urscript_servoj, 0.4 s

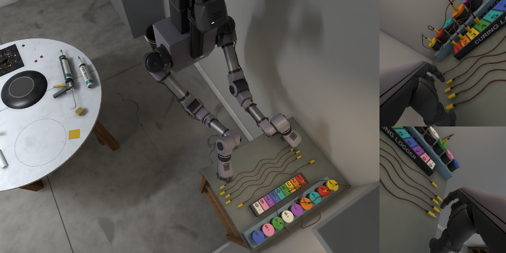R joints 42 -18 68 -38 -78 12, 675 -191 90, -3 -27 -96, 98 -20 2, 45, tips 15 5 122, 24 87 123, 5 44 74, -11 40 66, -27 37 59. L joints 51 -10 52 -33 -67 17, 738 239 89, 3 26 -96, -97 -21 -9, 45, tips 15 -5 122, 24 -88 123, 5 -43 74, -11 -40 66, -27 -38 59. Torso joints 513. Base. Camera 788 -464 1367, -33 20 -92, 53 85 -1
servoj([0.7345, -0.3095, 1.1888, -0.6650, -1.3570, 0.2021]) # right
rq_move(135) # right
set_thumb([0.015, 0.005, 0.122]) # right
set_index([0.024, 0.087, 0.123]) # right
set_middle([0.005, 0.044, 0.074]) # right
set_ring([-0.011, 0.040, 0.066]) # right
set_little([-0.027, 0.037, 0.059]) # right
servoj([0.8831, -0.1802, 0.9091, -0.5708, -1.1675, 0.2932]) # left
rq_move(134) # left
set_thumb([0.015, -0.005, 0.122]) # left
set_index([0.024, -0.088, 0.123]) # left
set_middle([0.005, -0.043, 0.074]) # left
set_ring([-0.011, -0.040, 0.066]) # left
set_little([-0.027, -0.038, 0.059]) # left
set_torso([0.513])
set_base([0.000, 0.000, 0.0000])

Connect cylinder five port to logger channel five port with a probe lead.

servoj([0.7901, -0.3097, 0.8850, -0.9162, -1.1951, 0.2845]) # right
rq_move(134) # right
set_middle([0.005, 0.044, 0.073]) # right
set_little([-0.027, 0.038, 0.059]) # right
servoj([0.8163, -0.1628, 0.8832, -0.7425, -1.0951, 0.1584]) # left
rq_move(135) # left
set_ring([-0.012, -0.040, 0.065]) # left
set_base([0.000, 0.000, -0.0001])
